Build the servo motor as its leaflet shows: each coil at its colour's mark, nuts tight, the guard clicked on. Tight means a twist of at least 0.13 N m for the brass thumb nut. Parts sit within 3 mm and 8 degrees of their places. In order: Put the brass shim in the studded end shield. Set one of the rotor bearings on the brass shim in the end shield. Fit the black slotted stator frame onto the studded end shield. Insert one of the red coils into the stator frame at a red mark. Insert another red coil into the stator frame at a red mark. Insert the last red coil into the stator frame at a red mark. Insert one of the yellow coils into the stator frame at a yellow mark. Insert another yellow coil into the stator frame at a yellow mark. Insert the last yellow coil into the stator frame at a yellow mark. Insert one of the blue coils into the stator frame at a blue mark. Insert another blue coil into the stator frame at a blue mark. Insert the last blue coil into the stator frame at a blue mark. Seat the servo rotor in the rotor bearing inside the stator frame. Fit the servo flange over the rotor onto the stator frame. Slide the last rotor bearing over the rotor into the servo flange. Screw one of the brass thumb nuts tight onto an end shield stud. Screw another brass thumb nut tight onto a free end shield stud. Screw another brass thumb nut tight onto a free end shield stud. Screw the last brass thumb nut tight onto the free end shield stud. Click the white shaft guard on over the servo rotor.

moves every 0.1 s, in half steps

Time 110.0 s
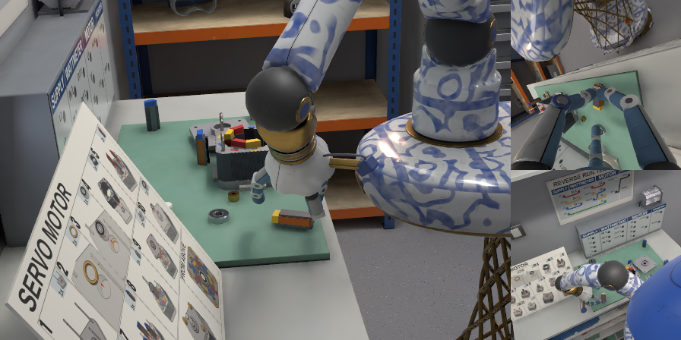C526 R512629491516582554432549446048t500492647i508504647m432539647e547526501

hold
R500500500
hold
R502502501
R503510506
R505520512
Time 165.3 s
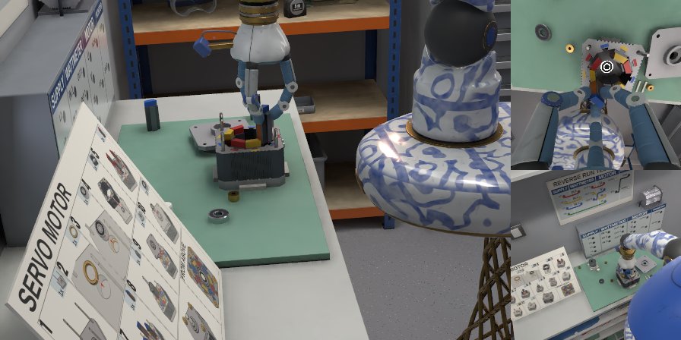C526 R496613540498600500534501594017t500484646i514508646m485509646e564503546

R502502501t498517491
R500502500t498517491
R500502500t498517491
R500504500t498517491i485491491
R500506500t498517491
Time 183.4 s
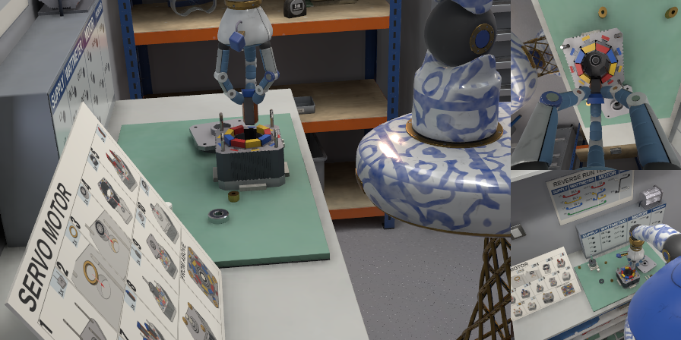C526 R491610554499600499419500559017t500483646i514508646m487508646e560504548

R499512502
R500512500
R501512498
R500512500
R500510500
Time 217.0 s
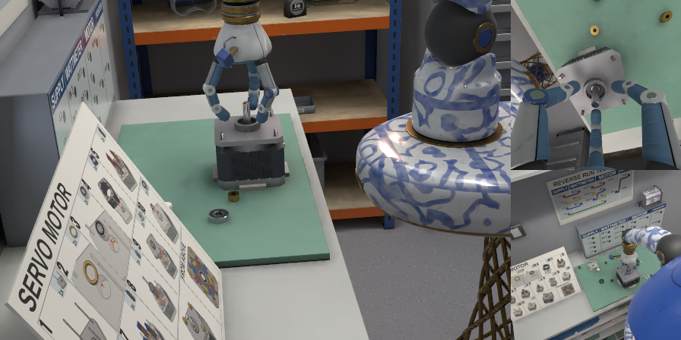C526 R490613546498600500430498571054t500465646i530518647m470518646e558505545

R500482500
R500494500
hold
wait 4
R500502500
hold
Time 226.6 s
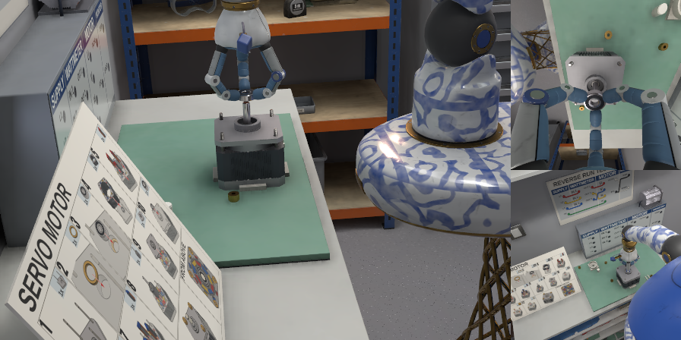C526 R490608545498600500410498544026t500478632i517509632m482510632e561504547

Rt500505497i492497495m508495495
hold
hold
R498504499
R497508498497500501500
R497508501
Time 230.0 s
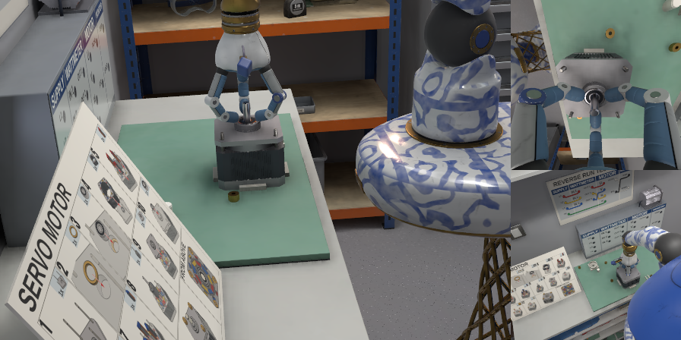C526 R489616545498600499410499544034t500473632i521511632m479512632e555506545

R500466500501500498500i503502500
R500468500503500499500t500500501m499501501
R500480500
R500494500
hold
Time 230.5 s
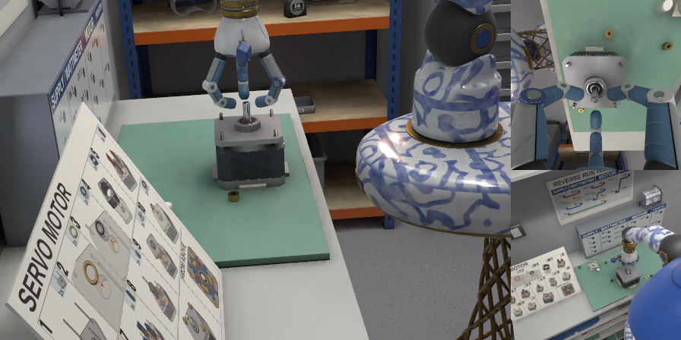C526 R489611545499600500410499544037t500473633i523513632m477513633e559505546

hold
Ri501501501m499500500
Rt500494505i506504506m494503505
Rt500482512i520512515m479512514
Rt500460515i532519515m468519515
Rt500452509i537522509m463522509
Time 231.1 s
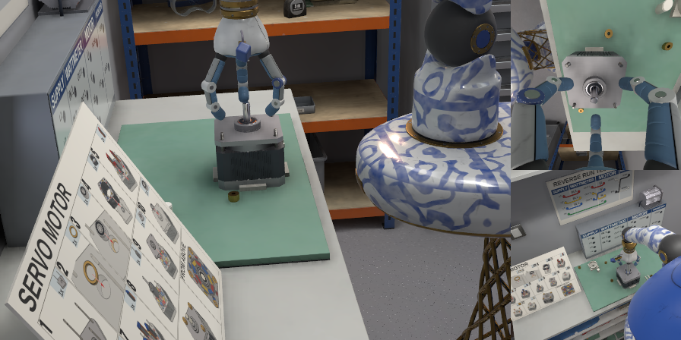C526 R489611545499600500410499544093t500445648i547527648m453527648e559505546

Rt500464502m474515502
Rt500482498i518510498m482510498
Ri509505498m491505498
Rt500498499
Rt500505499i499499499m501499499
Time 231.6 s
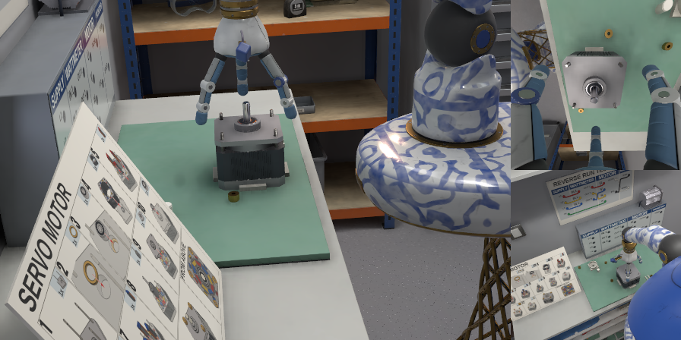C526 R489611545499600500410499544142t500418647i571541647m429541647e559505546

R500494500t500511500i493496500m508496500
R498490499500498500500t500513500i490494500m510494500
R493492496500496500500t500510500i491495500m510495500
R487496495500492500500t500507499i491495499m509495499
R480498491500490500500t500504500i491495500m509495500
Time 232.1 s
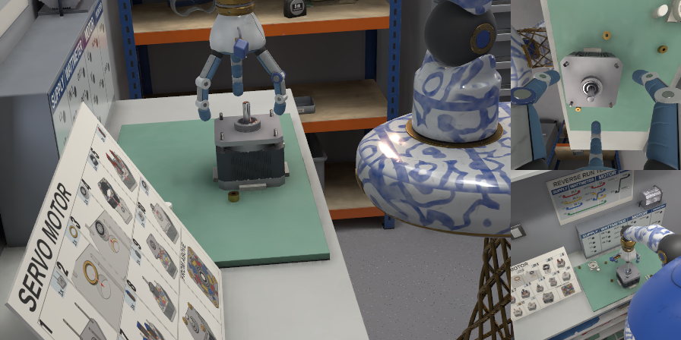C526 R488610545499600500409499541118t500434647i558534647m442534647e558505546

R475498488500486500500t500504500i491495500m509494500
R469498486500480500500t500505500i490494500m510494500
R465498484500476500500t500507500i491495500m510494500
R462498482500472500500t500508500i490495500m510494500
R460500481500470500500t500508500i490494500m510494500
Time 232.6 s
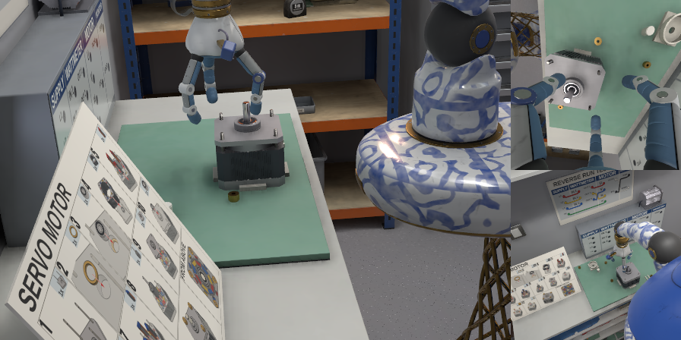C526 R478609540499600500402499520088t500443647i543525647m458524647e551507542

R462500482500468500500t500508500i490494500m510494500
R465500484499470502500t500508500i490494500m511494500
R471498486499474502500t500508500i489494500m511494500e478510485
R475500490499478502500t500511500i489494500m511494500
R482500492500482500500t500512500i489494500m509495500
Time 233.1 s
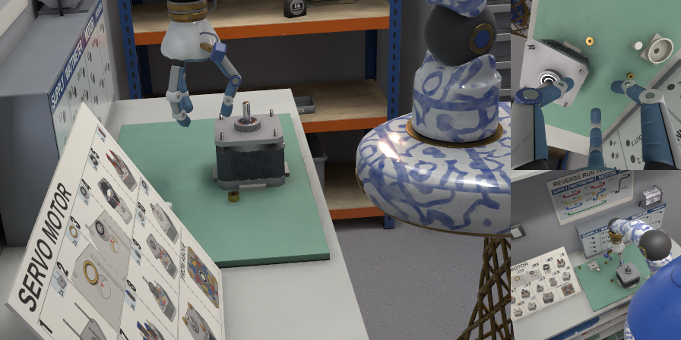C526 R470609537499600500400499495055t500457647i528516647m473516647e544510539

R487500495500488500500t500512500i495497500m505497500
R490498494500490500500t500512500i496497500m503498500
R490498494501490503500t500503500i497498499m502499499
R489500496499488502500t500504498i492495497m508495497
R485502494500484500500t500503500i499500500m501500500
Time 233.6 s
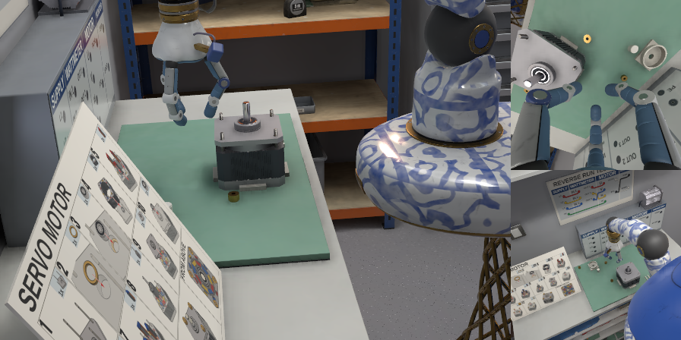C526 R467609535499600500401499484035t500469646i520511646m480511645e541511538

R479502492500480500500t500505500
R475502488500474500500
R471506486500468500500i499499499m501499499
R465510484500464500500t500502500i501500500m499500500
R463514483500462500500
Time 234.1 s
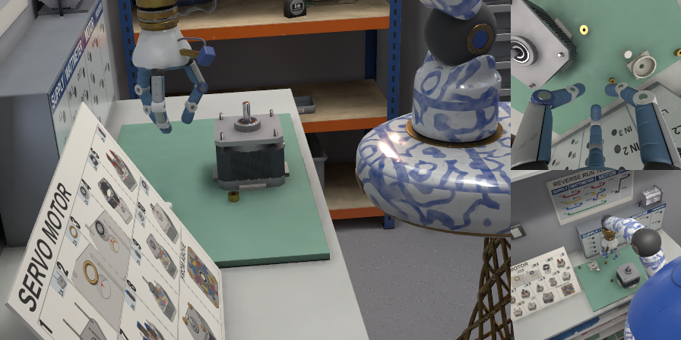C526 R459611532500600501410500457034t500474646i521512646m479512646e534515537

R463518483499460502500t500501500
R467524485499460502500
R470528487499460502500
R473534487499462502500
R476538489499464502500
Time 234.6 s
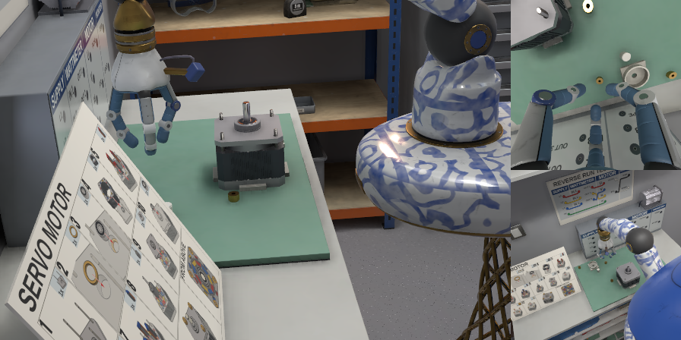C526 R450619528499600500431500428035t500474646i522513647m478513646e525522536

R482542492500464500500
R487544495500466500500
R490542497501472503500
R495540497501478503500
R498534499500484500500
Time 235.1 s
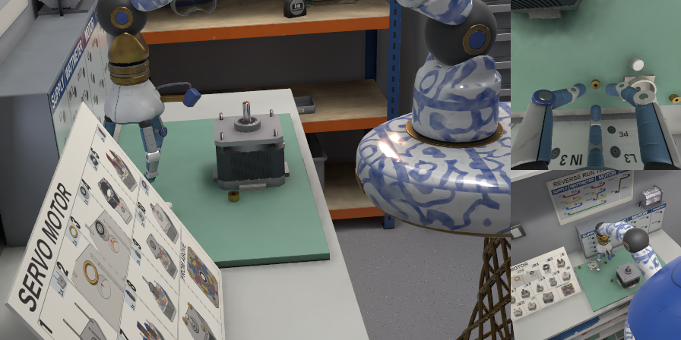C526 R448630526499600501453500412035t500474646i522513647m478513646e519527536

R500530500500488500500
R499524502
R500518500
R500510500
hold
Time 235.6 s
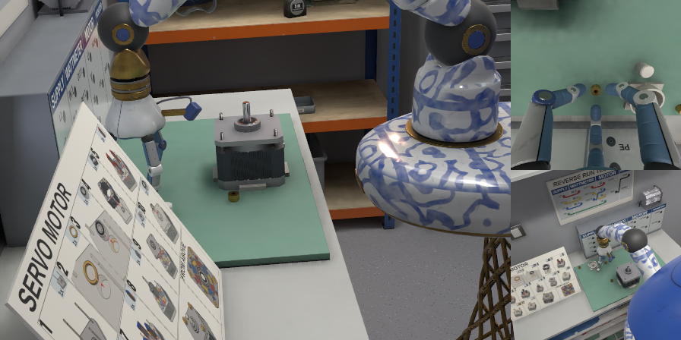C526 R447635527499600501456500410035t500474646i522513647m478513646e517530536

hold
hold
R500508500t500502500i498499500m502499500
R501518498t500505500i496498500m504498500
R501518498
R500514500t500505500i496498500m504498500
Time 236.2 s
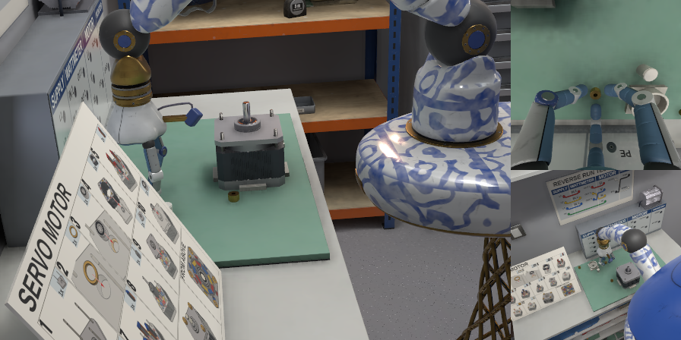C526 R447638526499600501456500410029t500478646i519511647m481511646e516531536

R502508501t500505500i496497500m504498500
Ri496497500m504498500
Rt500505500i496497500m504498500
Rt500505500i495498500m504497500
Ri495498500m504497500
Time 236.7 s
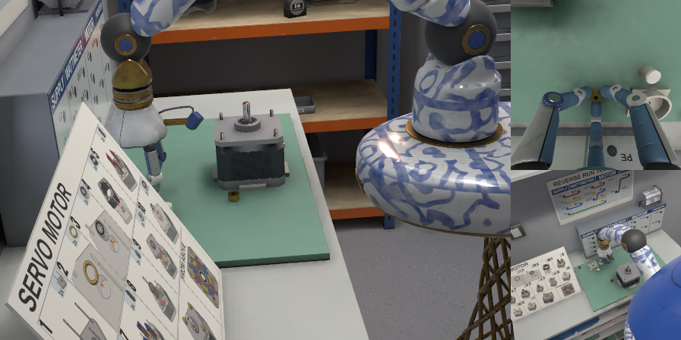C526 R448639526499600501456500410017t500484647i515508647m485509647e515531536

Rt500499500i497499500m500499500
Rt500503498i496497497m504497497
Rt500507497i492495495m509495495
R500496500t500509496i491495494m511495494
R500478500500496500500m510495495
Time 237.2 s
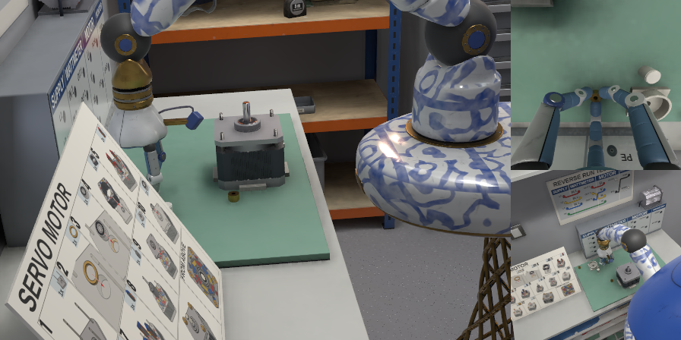C526 R448639526499600501456500410014t500486646i512507646m486508646e515531536

R500456500500492500500
R503430502500474500500t500507497
R508412502498454499500m509494495
R520404505500436500500
R534408506500426500500
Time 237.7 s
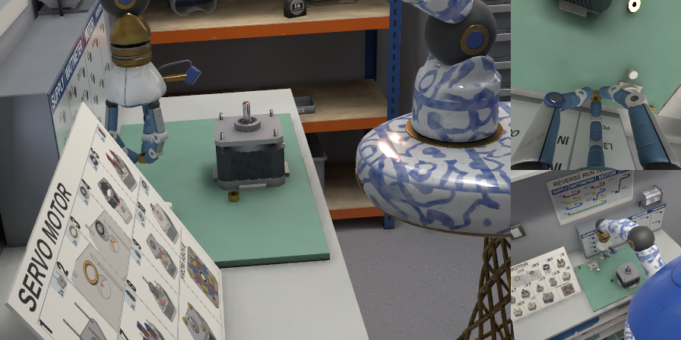C526 R449622527498600500480500402013t500486646i513507646m487508646e523523540

R546428508501424498500
R558452511501426498500
R572476512501424498500
R586490515501418498500
R592498516501414498500
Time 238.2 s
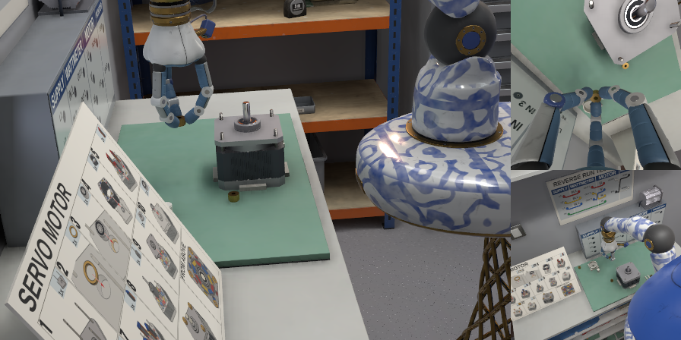C526 R467608530498600500556501417013t500486646i512507646m487508646e539511547

R595500516499414497500
R601500517499414497500
R603500518501418498500
R594506517501432498500
R580512514501448498500
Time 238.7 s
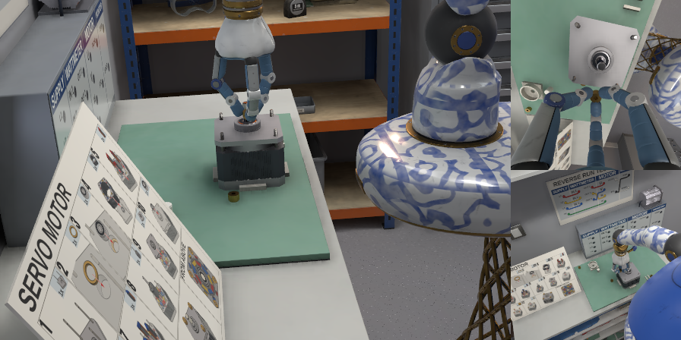C526 R493609534498600500597502478013t500486646i512507646m487508646e562504550

R555518509499466497500
R529522505499480497500
R511516502
R503506502
R502500501
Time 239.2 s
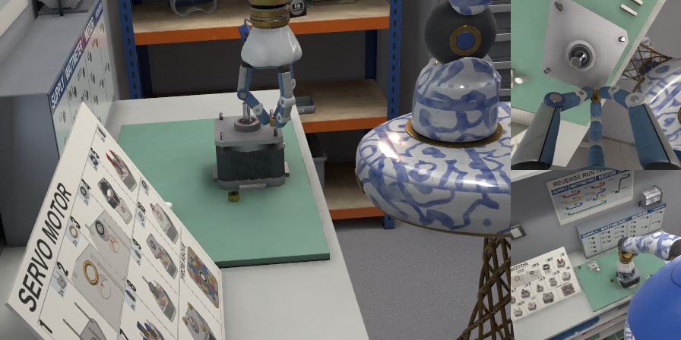C526 R501613535499600500600501495013t500486646i512507646m487508646e566503550

Ri492497496m509494495
hold
R499504502498500503500
R499508502496500507500
R499508502496500507500
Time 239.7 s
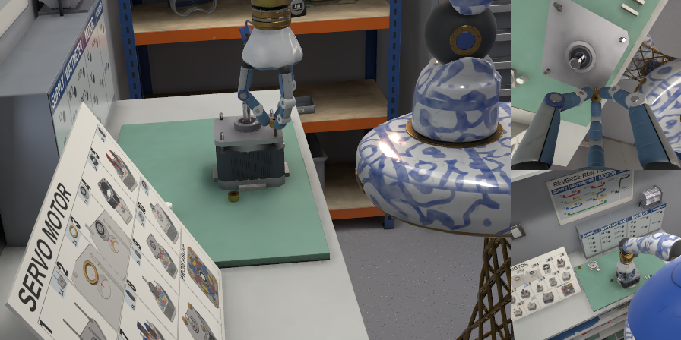C526 R501614535498600499600502495013t500486646i513507646m487508646e567503550

R502506501
R500506500
R500506500
R500504500
R500502500
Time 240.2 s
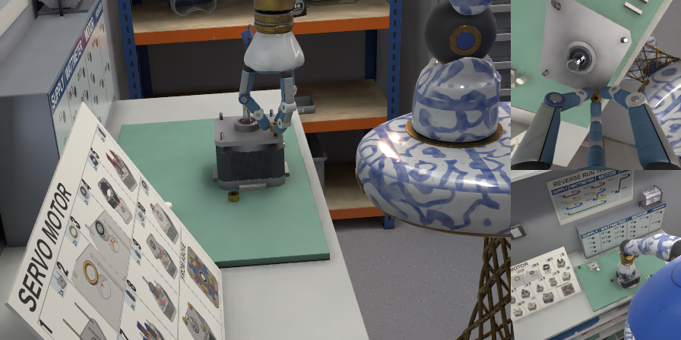C526 R501615535496600498600504495013t500486646i513507646m487508646e567503550

hold
hold
R501504498508506502500
R503506495515514506500
R503506495510524506500
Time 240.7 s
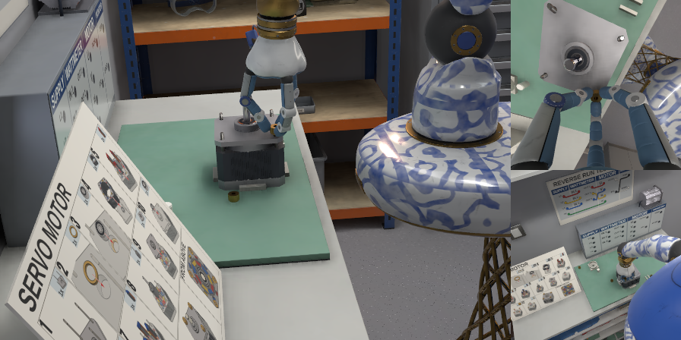C526 R501617535493600504599508488013t500486646i513507646m488507646e567503549

R502502497502534504500
R501500498497544501500
R501500498494556499500
R501500498493582500500t500508496i490497496m506494497
R499500497494604503500
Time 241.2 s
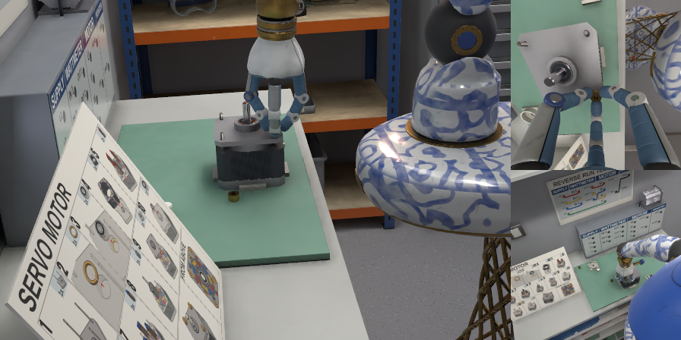C526 R501617535494600504577507436013t500486646i514506646m488508646e566503549

R499500497495614504500
R499500497495616504500
R499500497495616504500
R499500497494618503500
R499500497494618503500
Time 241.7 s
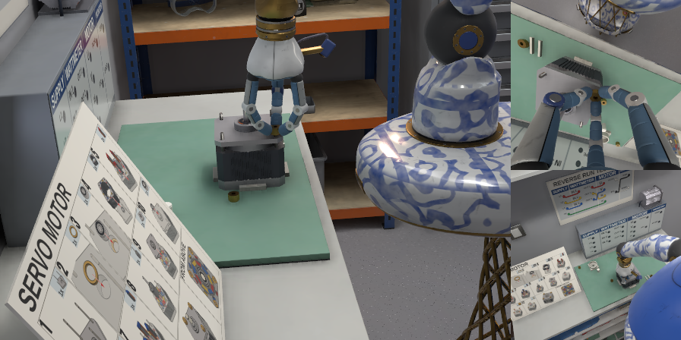C526 R501617535495600505491504400013t500485647i513506646m488507646e566503549

R497500498495616504500
R497500498495616504500i491499497
R498500499495618504500
R498500499494618503500
R497500498494616506500
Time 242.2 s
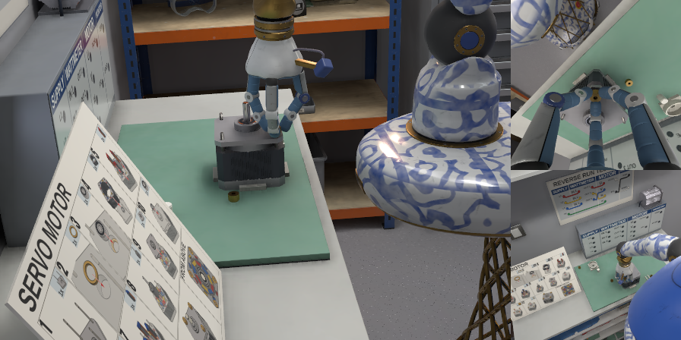C526 R501617535496600504404498471013t500485646i512507646m487507646e565503549

R497500501494616506500
R497500501495616504500
R497500501495616504500
R497500501495616504500
R499500502494618506500
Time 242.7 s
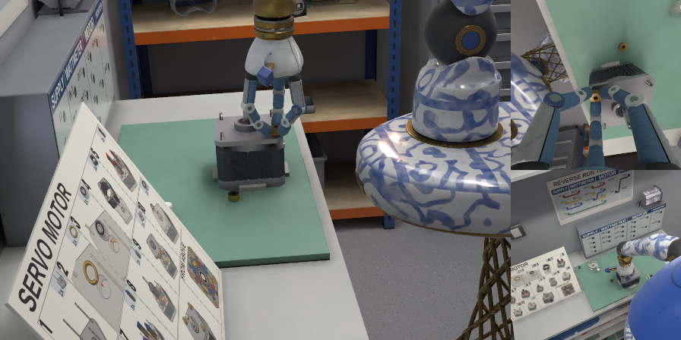C526 R501617535496600503430495571013t500486646i512507646m487507646e565503549

R499502502494618506500i492497496m508494495
R500500500495616504500
R500500500495616504500
R500500500495616504500
R502500501495616504500
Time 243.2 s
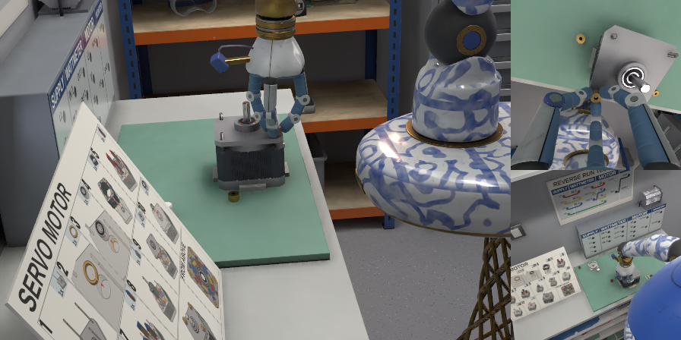C526 R501617535495600502519499598013t500486646i513507646m487508646e566503549

R502500501495616504500
R500500500495612504500
R501500498496592502500
R500500500497566501500
R500500500499536502500
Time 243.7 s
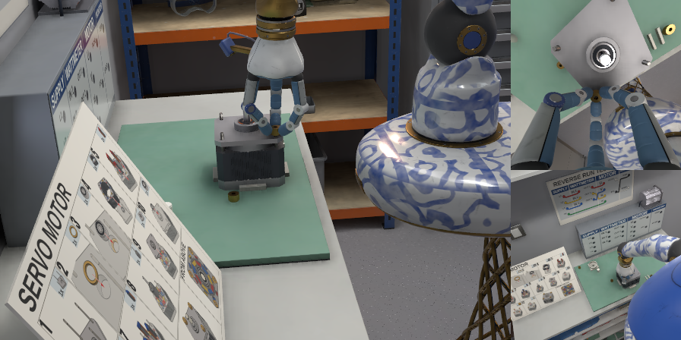C526 R501617535494600503590504543013t500486646i513507647m487508646e566503549

Ri491496495m507494496
hold
hold
R503500499502494501500t500504498i496498498m504497498
R503498499502490504500t500499500i500500501m501500500
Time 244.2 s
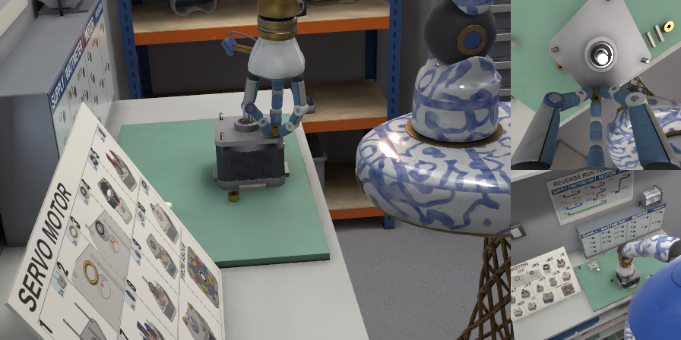C526 R501617535493600504590505544014t500485646i514507646m487508646e567503549

R501498498502494504500i501501500m499501500
R500500500502494501500t500499500i501501500m498501500
R500500500504474498500t500498500i501501500m498501500
R500498500505448496500i501501500m498501500
R500498500505416496500
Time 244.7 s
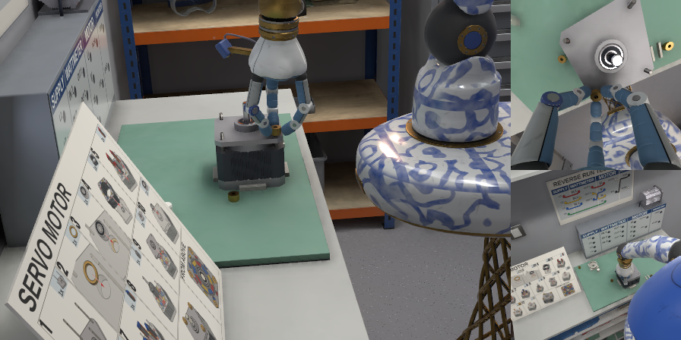C526 R501617535493600505579503562019t500483646i515508647m485509646e567503549

R497500501506394494500t500499500i502501500
R497500501507384495500t500499500m499500500
R500500500507382495500t500498500
R500498500507382492500
R500498500507382492500i500501500
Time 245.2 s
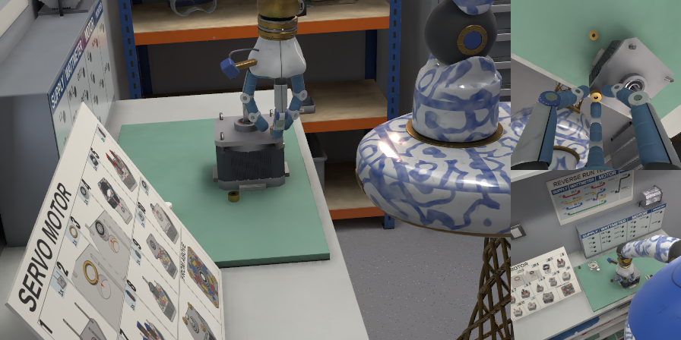C526 R501616535493600505475494597022t500481646i517509647m484509646e567503549

R498500499506382494500
R500500500507382495500
R500500500508382493500
R500500500507382492500
R500500500507382492500
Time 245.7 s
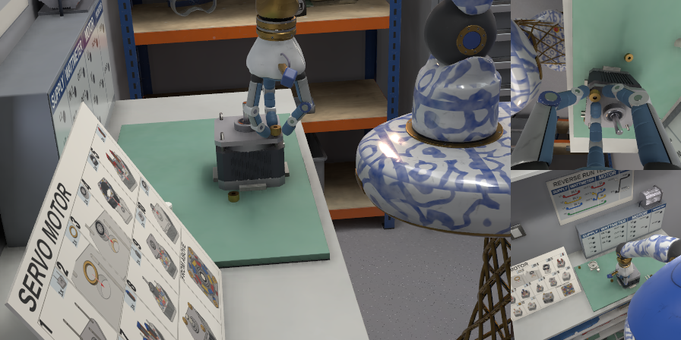C526 R501617535494600505405493532023t500480646i517510647m484509646e566503549

R500500500507382495500
R500500500507380495500
R500500500507380492500
R500500500507382492500
R501500498507382495500
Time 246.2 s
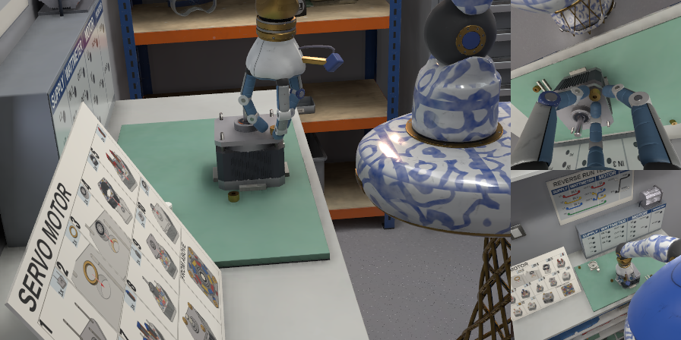C526 R501617535494600505429499429023t500480646i517510647m484509646e566503549

R501498498507382495500
R500498500508382493500
R500500500508382493500
R502500501507382492500
R502500501506382494500
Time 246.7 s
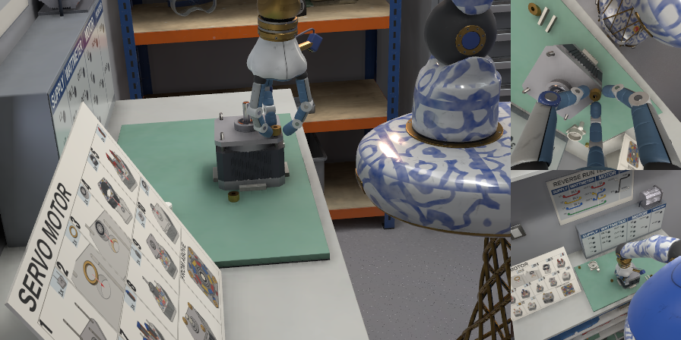C526 R501617535493600506531508405023t500480646i517510647m484509646e566503549

R500500500507382495500
R500500500507382495500
R500500500507386495500
R499500502506404494500
R499500502505430496500
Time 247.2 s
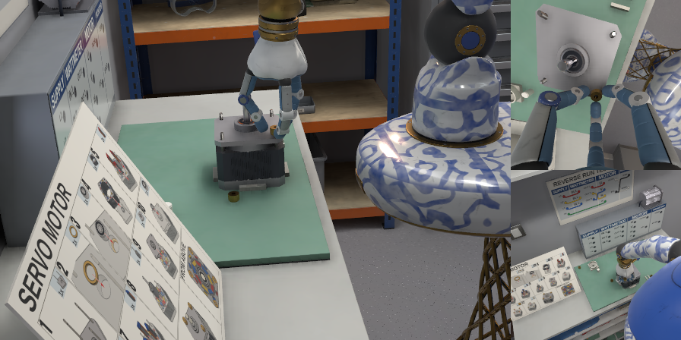C526 R501617535493600505597508479023t500480646i517510647m484509646e567503549

R500500500503462499500
R502500501500486500500
hold
hold
R500500500498504499500t500503500i497498499m501499500
